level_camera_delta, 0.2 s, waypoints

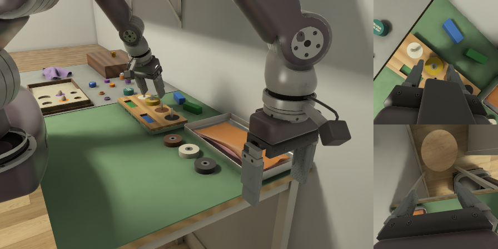R 138 289 393, 0 100 1, -86 1 -51, 94. L -116 333 965, 18 93 32, 86 1 -51, 60. Base. Camera 398, 0 43 90, 100 1 0

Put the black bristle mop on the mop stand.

R500500500 L513479469499509501500
